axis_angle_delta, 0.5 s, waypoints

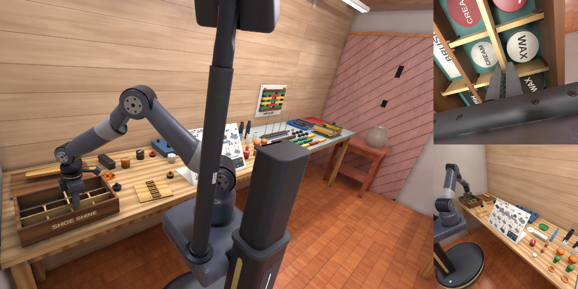R 421 413 63, 0 1 -100, -100 -7 -1, 5. Base. Camera -441 472 688, 69 -61 -39, -61 -78 12

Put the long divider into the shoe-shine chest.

position: 0.0 0.0 -0.5; rotation: -0.07 0.99 0.14 0.2; gripper: 0.0
base: 0.0 0.0 0.0
